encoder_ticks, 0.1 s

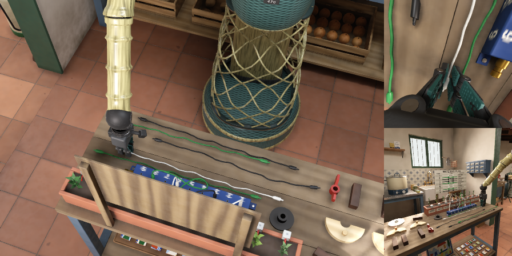R joints 123 27 5 87 -34 -38 106, 798 -453 818, -1 -4 -100, 99 -14 0, 11. Torso joints 642. Base. Camera 1556 -59 2308, -51 -10 -85, -18 98 0
3444,2352,2103,3038,1660,1615,3249,11,642,0,0,2048

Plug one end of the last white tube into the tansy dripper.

3440,2353,2103,3037,1660,1616,3248,0,642,0,0,2048
